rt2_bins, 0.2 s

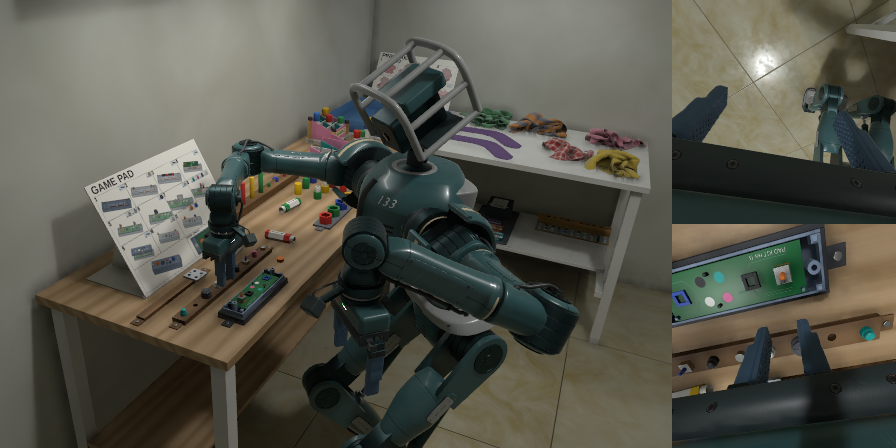R 435 -131 74, 0 0 -100, 72 69 -1, 28. L 352 432 237, 0 0 -100, 0 -100 0, 110. Base. Camera 680 1098 838, -35 -82 -44, -93 37 5

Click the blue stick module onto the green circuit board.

0 125 98 128 128 128 128 191 128 128 128 128 128 128 0 128 128 128
